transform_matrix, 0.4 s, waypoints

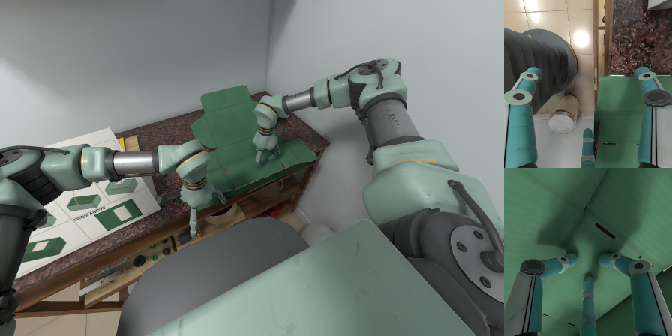R 522 -281 835, 1 0 -100, -99 -13 -1, 38, tips 0 -28 145, 22 14 144, -23 14 144. L 382 26 861, -1 14 -99, 84 54 7, 142, tips 0 82 147, 70 -41 147, -70 -41 147. Base. Head -24 51. Camera 93 -31 1388, 57 -26 -78, -41 -91 0
right matrix: 0.128 -0.992 0.012 0.522 -0.992 -0.128 0.002 -0.281 -0.001 -0.012 -1.000 0.835; gripper: 0.038; thumb: 0.000 -0.028 0.145; index: 0.022 0.014 0.144; middle: -0.023 0.014 0.144
left matrix: -0.545 0.839 -0.010 0.382 0.830 0.541 0.139 0.026 0.122 0.067 -0.990 0.861; gripper: 0.142; thumb: 0.000 0.082 0.147; index: 0.070 -0.041 0.147; middle: -0.070 -0.041 0.147
base: 0.000 0.000 0.000
head: -0.422 0.898

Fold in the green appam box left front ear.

right matrix: 0.128 -0.992 0.002 0.520 -0.992 -0.128 0.002 -0.282 -0.002 -0.002 -1.000 0.826; gripper: 0.048; thumb: 0.000 -0.032 0.146; index: 0.027 0.016 0.147; middle: -0.028 0.016 0.146
left matrix: -0.542 0.840 -0.006 0.440 0.832 0.538 0.138 -0.011 0.120 0.070 -0.990 0.876; thumb: 0.000 0.081 0.147; index: 0.071 -0.041 0.147; middle: -0.071 -0.041 0.147
